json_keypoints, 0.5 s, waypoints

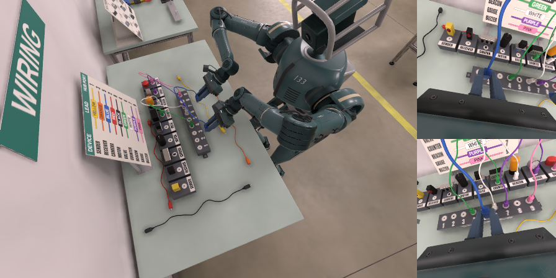R 472 -164 961, 78 1 -63, 1 -100 0, 15. L 490 27 974, 73 -2 -69, -1 -100 1, 15. Base. Camera 612 482 1740, -12 -46 -88, -94 33 -5
{"right": {"points": [378.9, -165.4, 1036.6, 471.8, -146.3, 961.0, 472.2, -181.2, 960.9]}, "left": {"points": [403.1, 28.4, 1056.4, 490.1, 9.2, 974.1, 490.5, 44.1, 973.7]}, "base": [0.0, 0.0, 0.000]}

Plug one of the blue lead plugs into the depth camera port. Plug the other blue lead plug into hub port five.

{"right": {"points": [378.7, -166.3, 1036.5, 471.7, -154.5, 960.9, 472.0, -174.5, 960.8]}, "left": {"points": [403.0, 27.4, 1056.5, 490.1, 15.9, 974.2, 490.3, 35.9, 974.0]}, "base": [-1.7, 4.0, 0.009]}
